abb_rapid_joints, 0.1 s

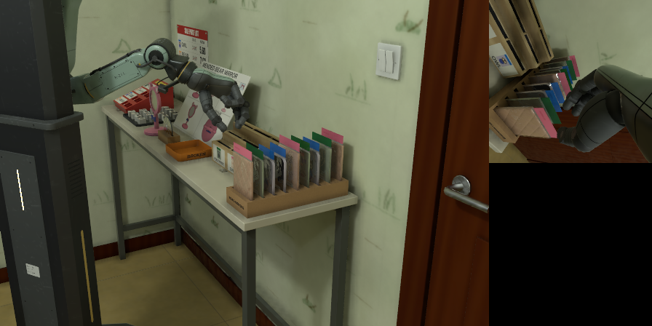R joints 77 -18 134 8 -62 -58, 186 -408 1078, -27 -56 -78, 85 -52 8, 32, tips 20 31 148, 31 81 150, 8 82 149, -13 48 80. Torso joints 832. Base. Camera -1077 -1073 1472, 84 42 -34, 44 -90 -1
MoveAbsJ [77.4,-17.9,133.7,8.3,-61.7,-58.2], vmax, fine, tool0;
g_MoveTo 31.6;
Set_thumb [19.6,30.8,148.3];
Set_index [30.8,81.4,149.7];
Set_middle [8.0,81.6,149.5];
Set_ring [-13.2,48.4,80.1];
Set_torso [831.9];
Set_base [0.0,0.0,0.0];

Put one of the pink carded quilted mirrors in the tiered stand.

MoveAbsJ [77.4,-18.0,133.7,8.3,-61.7,-58.2], vmax, fine, tool0;
g_MoveTo 31.7;
Set_thumb [19.9,30.9,148.4];
Set_index [30.8,81.6,149.7];
Set_ring [-13.2,48.8,80.3];
